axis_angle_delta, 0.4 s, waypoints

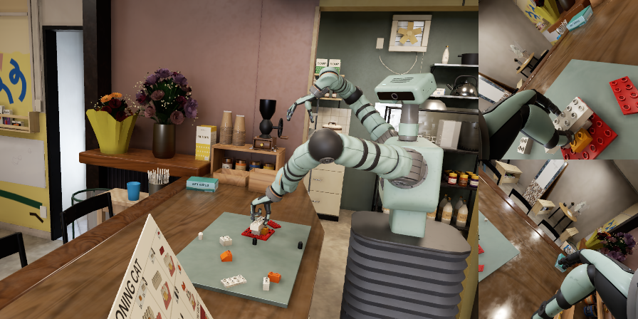R 421 -104 420, 0 0 -100, 100 0 0, 81, tips 13 -10 103, 18 89 104, 3 90 105. L 495 198 60, 0 0 -100, -99 13 0, 19, tips 14 -17 105, 13 -60 106, 6 -38 52. Base. Camera 215 1400 526, 29 -94 -19, -95 -31 6

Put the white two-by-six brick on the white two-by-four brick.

right position: -0.1 0.0 0.0
left position: 0.6 0.0 1.8; gripper: 2.8; thumb: -0.1 0.6 0.0; index: 0.0 -0.8 0.0; middle: 0.0 0.2 0.6
base: 0.0 0.0 0.0
